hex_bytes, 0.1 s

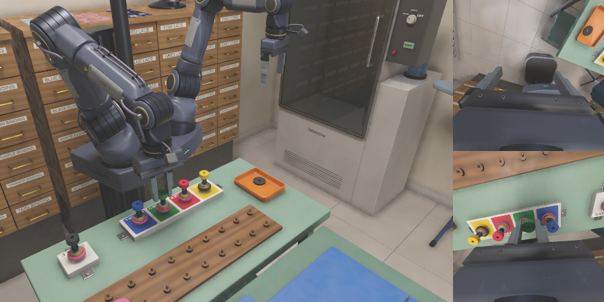R -154 527 690, 0 100 0, -81 0 -58, 26. L 161 364 1141, 0 100 0, -54 0 -84, 110. Base. Camera 624, 1 50 86, 100 -1 0

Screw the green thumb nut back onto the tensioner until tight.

7977C083B7F68146ECFFF800800800800800800000800800800
